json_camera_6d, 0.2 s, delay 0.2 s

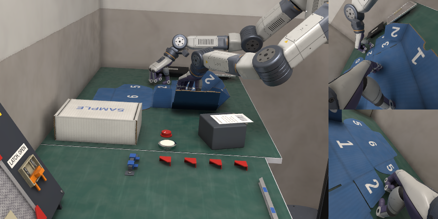R -28 -105 1889, -5 94 34, -91 10 -40, 9, tips 14 18 106, 21 42 64, 6 44 75, -10 40 66, -22 39 60. L 111 -42 1666, -6 94 35, 33 35 -88, 96, tips 16 9 123, 21 -106 124, 4 -106 125, -13 -107 122, -28 -104 102. Camera 520, 5 -94 -33
{"right": {"position": [-0.028, -0.105, 1.889], "rotation": [0.406, 0.327, -0.854, -0.913, 0.096, -0.397], "gripper": 0.009, "thumb": [0.014, 0.018, 0.106], "index": [0.021, 0.042, 0.064], "middle": [0.006, 0.044, 0.075], "ring": [-0.010, 0.040, 0.066], "little": [-0.022, 0.039, 0.060]}, "left": {"position": [0.111, -0.042, 1.666], "rotation": [0.941, -0.058, 0.332, 0.331, 0.348, -0.877], "gripper": 0.096, "thumb": [0.016, 0.009, 0.123], "index": [0.021, -0.106, 0.124], "middle": [0.004, -0.106, 0.125], "ring": [-0.013, -0.107, 0.122], "little": [-0.028, -0.104, 0.102]}}

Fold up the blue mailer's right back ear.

{"right": {"position": [-0.030, -0.110, 1.878], "rotation": [0.414, 0.051, -0.909, -0.909, -0.025, -0.416], "gripper": 0.009, "thumb": [0.017, 0.019, 0.106], "index": [0.021, 0.041, 0.064], "middle": [0.006, 0.044, 0.075], "ring": [-0.010, 0.040, 0.066], "little": [-0.021, 0.039, 0.060]}, "left": {"position": [0.112, -0.032, 1.665], "rotation": [0.941, -0.067, 0.331, 0.335, 0.317, -0.887], "gripper": 0.085, "thumb": [0.016, 0.008, 0.123], "index": [0.021, -0.106, 0.124], "middle": [0.004, -0.097, 0.127], "ring": [-0.013, -0.107, 0.122], "little": [-0.028, -0.104, 0.103]}}
